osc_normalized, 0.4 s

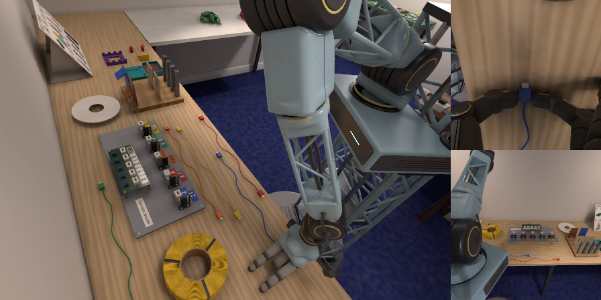R 291 330 2, 2 0 -100, 91 42 2, 16, tips 0 -23 156, 30 119 162, 0 17 157, -30 119 162. Base. Camera 601 589 762, -14 -68 -72, -99 7 12

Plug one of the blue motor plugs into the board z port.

[0.000, 0.000, 0.000, 0.000, 0.000, 0.000, 1.00, 0.000, 0.014, 0.000, 0.000, -0.020, 0.015, 0.000, -0.025, 0.001, 0.000, -0.020, 0.016, 0.000, 0.000, 0.000]
